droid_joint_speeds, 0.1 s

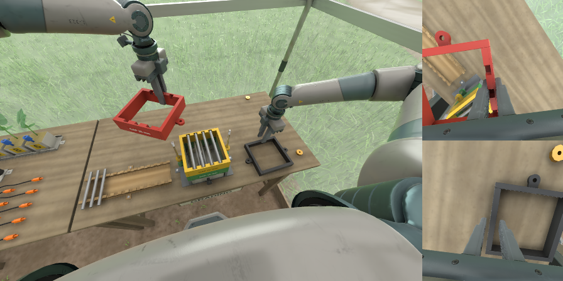R joints 97 65 -123 119 -102 65 -37, 478 -386 57, 0 -1 -100, -100 -5 0, 28. L joints 113 19 -110 93 -69 77 -53, 617 52 283, 0 -1 -100, 86 -52 1, 14. Torso joints 764. Base. Camera 126 -20 657, 55 -14 -82, -25 -97 0

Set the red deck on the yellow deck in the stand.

[0.00, 0.00, 0.00, 0.00, 0.00, 0.00, 0.00, 0.78, 0.17, -0.23, 0.02, 0.22, 0.11, -0.14, 1.07, 1.00, 0.000, 0.000, 0.000, 0.00]
